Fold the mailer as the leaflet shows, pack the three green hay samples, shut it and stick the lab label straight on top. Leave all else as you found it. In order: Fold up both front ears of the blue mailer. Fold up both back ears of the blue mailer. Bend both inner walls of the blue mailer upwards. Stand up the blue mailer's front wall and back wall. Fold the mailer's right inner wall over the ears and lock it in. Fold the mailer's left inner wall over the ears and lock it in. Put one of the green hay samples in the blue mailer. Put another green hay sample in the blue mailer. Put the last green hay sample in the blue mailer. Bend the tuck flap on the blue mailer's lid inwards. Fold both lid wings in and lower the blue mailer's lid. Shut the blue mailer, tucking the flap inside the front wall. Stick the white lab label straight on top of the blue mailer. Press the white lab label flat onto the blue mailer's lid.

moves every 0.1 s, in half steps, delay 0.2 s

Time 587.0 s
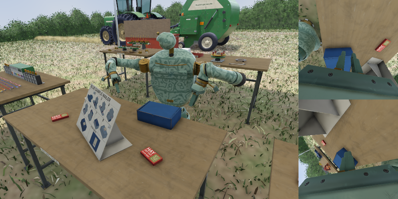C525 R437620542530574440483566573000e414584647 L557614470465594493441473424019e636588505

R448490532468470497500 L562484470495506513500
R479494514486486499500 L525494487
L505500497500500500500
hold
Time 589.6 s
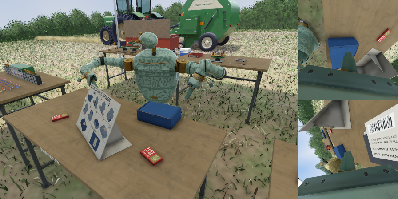C525 R389618562557553437465585540000e377584667 L550610487454588489448462424000e619589545

B491451514
B491456513
B492462511
B493468509
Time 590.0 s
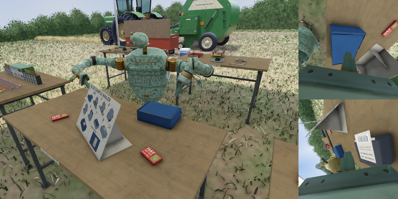C525 R373618567559553439464585538000e356584672 L537609499454588487451462421000e603589560

B495474507
B496482505
B498489503
hold
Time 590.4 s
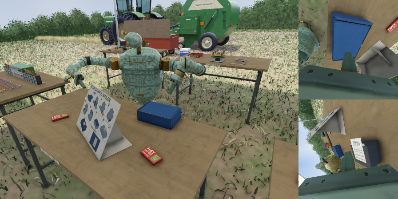C525 R362618570561553441463585537000e342584674 L528609507455588485453462420000e592589569

hold
hold
hold
hold
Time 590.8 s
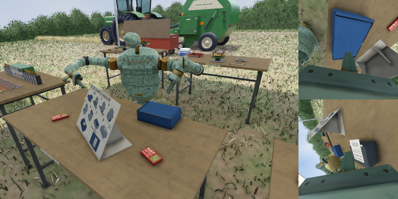C525 R360618571561553441462585537000e340584674 L526610508455588485454462420000e590589571

hold
hold
R495526497485502484516
R490552492470504469528
